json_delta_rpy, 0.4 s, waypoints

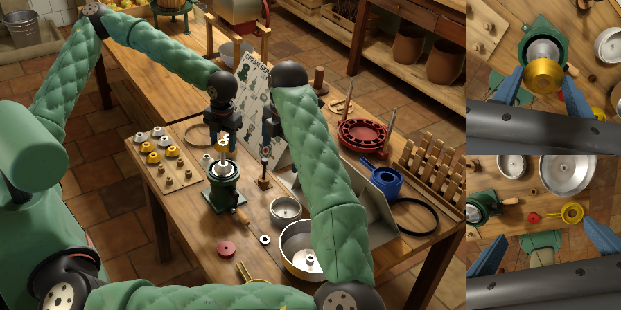R 634 -184 393, 0 0 -100, 0 -100 0, 110. L 633 88 239, 0 0 -100, 40 -92 0, 56. Base. Camera 68 -828 1112, 42 64 -65, 84 -55 0

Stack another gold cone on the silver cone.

{"right": {"position": {"x": 0.3, "y": 0.0, "z": -0.2}}, "left": {"position": {"x": 0.1, "y": 0.0, "z": -39.0}, "grip": 0.45}}
